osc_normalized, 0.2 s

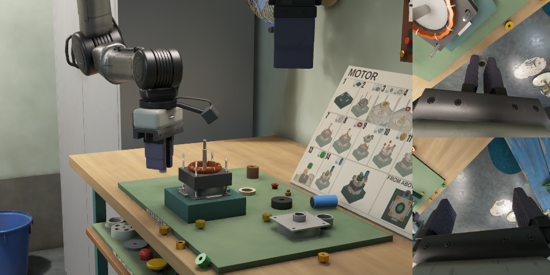R 419 -300 361, 0 0 -100, 0 -100 0, 94. L 192 150 119, 0 0 -100, -35 -94 0, 13. Base. Camera 400 -1014 418, -10 97 -21, 99 10 0

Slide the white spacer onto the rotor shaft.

[0.000, 0.000, 0.000, 0.000, 0.000, 0.000, -1.00, 0.112, 0.077, 0.218, -0.003, 0.003, -0.400, 0.80, 0.000, 0.000, 0.000]
